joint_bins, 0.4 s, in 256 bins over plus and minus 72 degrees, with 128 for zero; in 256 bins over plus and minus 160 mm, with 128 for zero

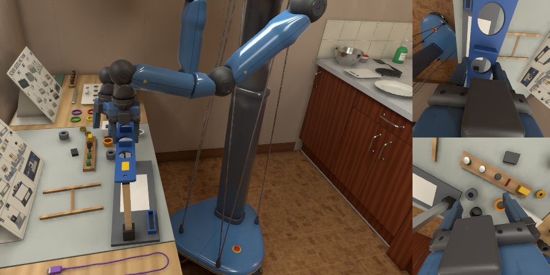R joints 43 -4 105 12 -91 -32, 378 -431 128, 26 3 -97, -16 -98 -8, 94. L joints -40 42 63 0 -104 82, 532 -162 260, 0 -1 -100, 67 -74 1, 58. Torso joints 820. Base. Camera 1177 462 813, -76 -39 -52, -50 86 8

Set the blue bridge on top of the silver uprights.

128 128 128 128 128 128 255 128 127 124 128 133 128 130 128 128 128 128
